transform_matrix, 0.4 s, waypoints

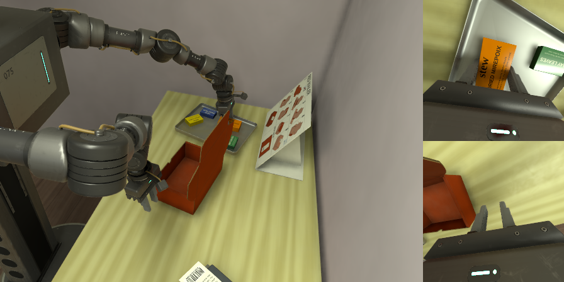R 465 -80 132, 16 4 -99, -31 -95 -9, 28. L 669 527 21, 25 -4 -97, -18 -98 0, 60. Base. Camera 661 -691 917, -4 77 -64, 99 12 8
right matrix: 0.937 -0.309 0.160 0.465 -0.319 -0.947 0.040 -0.080 0.139 -0.088 -0.986 0.132; gripper: 0.028
left matrix: 0.951 -0.178 0.254 0.669 -0.173 -0.984 -0.044 0.527 0.258 -0.002 -0.966 0.021; gripper: 0.060
base: 0.000 0.000 0.000

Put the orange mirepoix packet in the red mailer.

left matrix: 0.951 -0.176 0.255 0.669 -0.171 -0.984 -0.043 0.529 0.259 -0.003 -0.966 0.021; gripper: 0.058
